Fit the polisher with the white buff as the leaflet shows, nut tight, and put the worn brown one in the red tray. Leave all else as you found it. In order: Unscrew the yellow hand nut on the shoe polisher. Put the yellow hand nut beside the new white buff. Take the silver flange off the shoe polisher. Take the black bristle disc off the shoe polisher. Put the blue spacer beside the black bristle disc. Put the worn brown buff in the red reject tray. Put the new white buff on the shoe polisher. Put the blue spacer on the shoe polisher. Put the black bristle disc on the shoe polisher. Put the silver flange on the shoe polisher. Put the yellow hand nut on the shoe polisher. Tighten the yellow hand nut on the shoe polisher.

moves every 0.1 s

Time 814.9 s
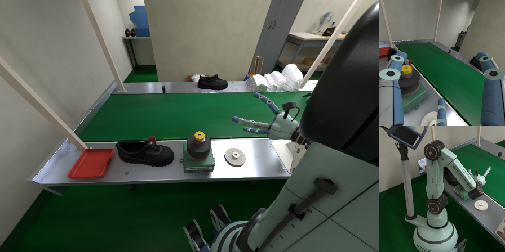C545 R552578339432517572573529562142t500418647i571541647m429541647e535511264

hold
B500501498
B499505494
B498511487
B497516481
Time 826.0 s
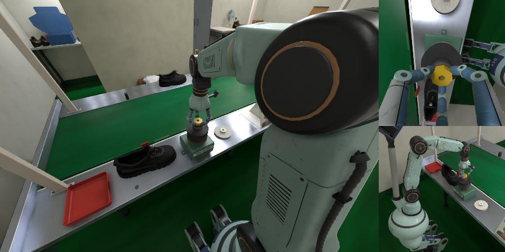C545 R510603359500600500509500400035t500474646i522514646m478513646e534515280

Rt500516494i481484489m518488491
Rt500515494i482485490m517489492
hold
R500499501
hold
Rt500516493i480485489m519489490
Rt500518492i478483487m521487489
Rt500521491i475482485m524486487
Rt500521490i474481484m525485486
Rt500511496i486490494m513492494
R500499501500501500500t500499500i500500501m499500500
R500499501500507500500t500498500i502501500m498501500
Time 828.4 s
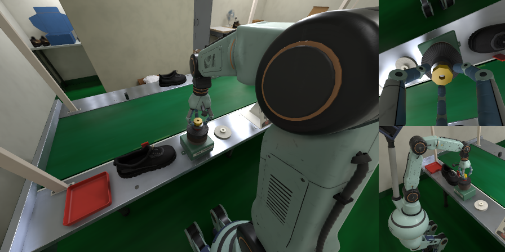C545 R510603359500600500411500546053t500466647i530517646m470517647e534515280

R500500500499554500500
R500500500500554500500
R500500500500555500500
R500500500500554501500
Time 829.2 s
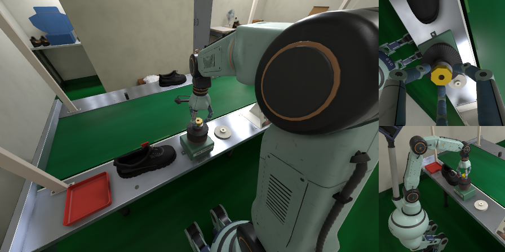C545 R510603359500600500551500586053t500466647i530517646m470517647e534515280

R500500500500553501500
R500500500500554501500
R500500499499554500500
R500500499499554500500
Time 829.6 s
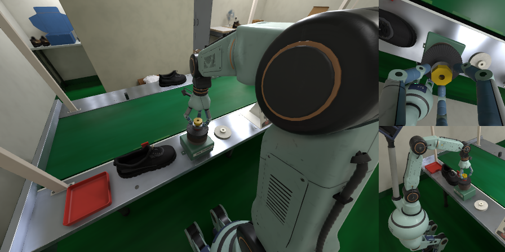C545 R510603359500600500595500532053t500466647i530517646m470517647e534515280

R500500500500553500500
R500500500500554500500
R500500500499554500500
R500500500499554500500
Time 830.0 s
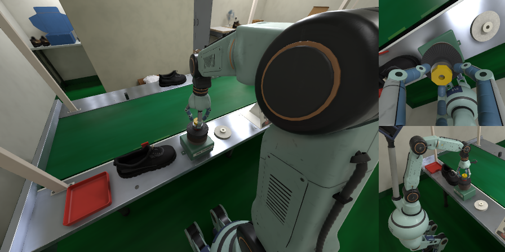C545 R510603359500600500583500445053t500466647i530517646m470517647e534515280

R500500500500554500500
R500500500500542500500
R500500500500520500500
hold
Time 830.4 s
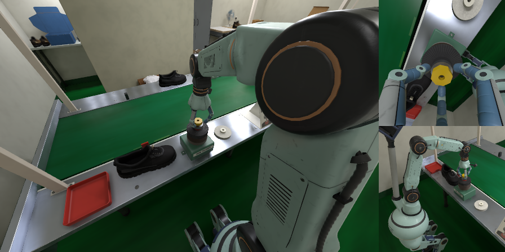C545 R510603359500600500548500412053t500466647i530517646m470517647e534515280

hold
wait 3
R500501500
hold
hold
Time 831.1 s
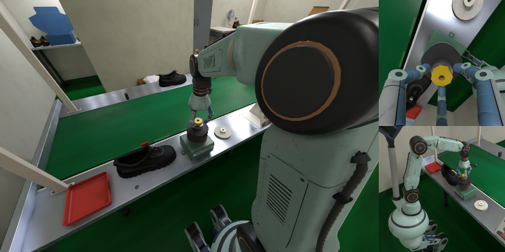C545 R510603359500600500548500412053t500466647i530517646m470517647e534515280

hold
Rt500505500i496498500m505498500
R500500500500498500500
R500500500500495500500t500505500i496498500m505498500
R500500500500491500500t500505500i496498500m504497500
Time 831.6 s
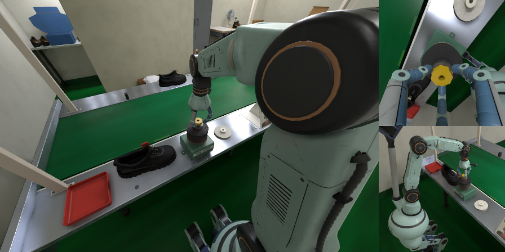C545 R510603359500600500553500415043t500471646i526515646m474515647e534515280

R500500500500481500500t500505500i496498500m504497500
R500500500500471500500t500505500i496498500m501500500
R500500500500460500500t500499500i496498500m500501500
R500500500501452500500t500504499i496497499m506497498
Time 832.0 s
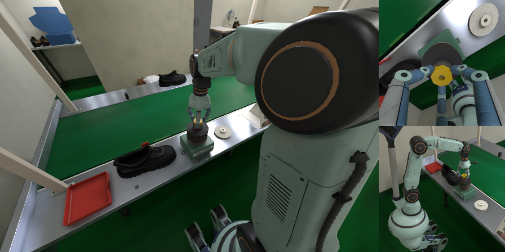C545 R510603359500600500587500450040t500473647i523515647m475514647e534515280

R500500500501448500500t500510496i490492495m514492495
R500500500500448500500t500517493i484488491m520489491
R500500500500448500500t500517493i483487491m519489491
R500500500500447500500i484487491
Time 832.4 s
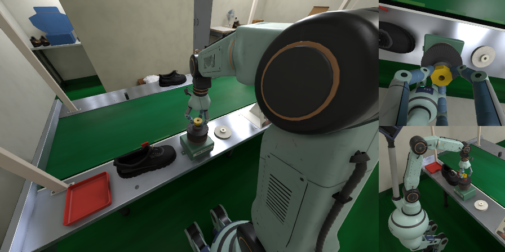C545 R510603359500600500599500516036t500474646i522514646m478513646e534515280

R500499500501447500500
R500499500501447500500
R500500500500447500500
R500500500500448500500
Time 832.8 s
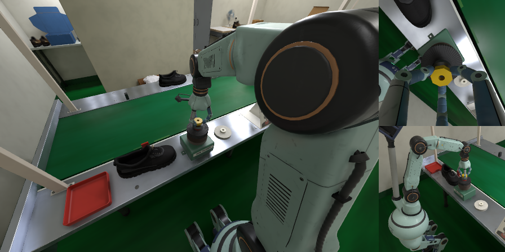C545 R510603359500600499549501587036t500474646i522514646m478513646e534515280

R500499500501447500500
R500499500501447500500i485486492m517489492
R500500500501447499500
R500500500501448500500
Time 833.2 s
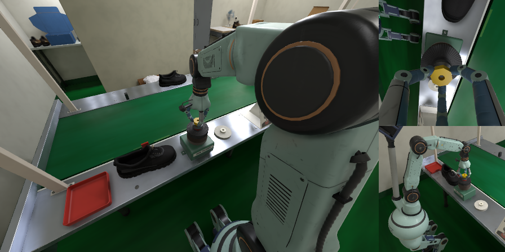C545 R510603359500600500473500596036t500474646i522513646m478513646e534515280

R500500500500447500500
R500500500500448499500
R500500500501448500500
R500500500501447500500i484486491m516488492
